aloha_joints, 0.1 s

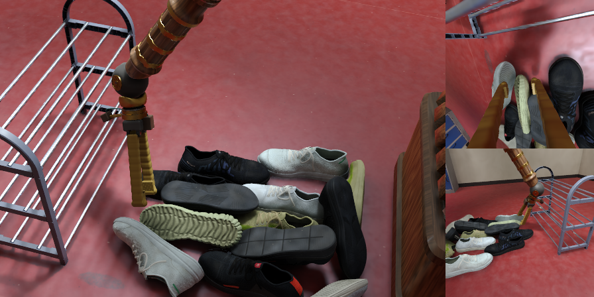R joints 93 96 52 33 54 -32, 114 -956 107, 46 23 -86, -88 -2 -47, 72. Camera 1014 -566 1277, -69 -13 -71, -23 97 4
[1.621, 1.671, 0.901, 0.583, 0.938, -0.564, 0.51]

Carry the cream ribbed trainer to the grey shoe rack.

[1.604, 1.723, 0.856, 0.594, 0.926, -0.566, 0.51]
